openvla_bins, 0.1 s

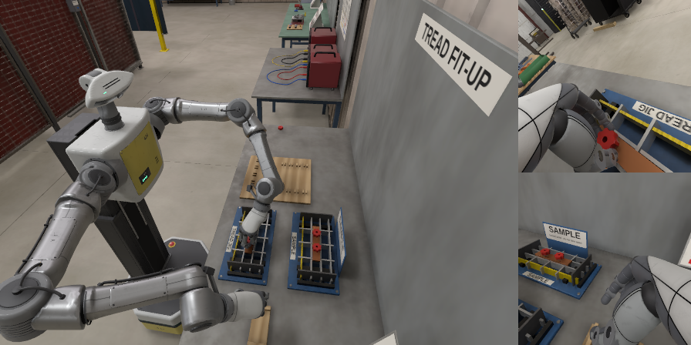R -18 367 807, 6 32 94, 100 2 -6, 21, tips 14 25 134, 17 77 136, 7 47 80, -11 43 71. L -36 264 1069, 3 75 66, 58 -55 60, 22, tips 15 -31 134, 26 -69 135, 6 -70 135, -11 -44 68. Base. Camera 959, -3 -75 -66

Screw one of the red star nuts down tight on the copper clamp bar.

128 128 128 128 128 128 53 128 128 128 128 128 128 128 128 128 128 128 128 128 128 128 129 158 154 16 128 128 128 128 128 128 128 128 128 128 128 127 128 128 128
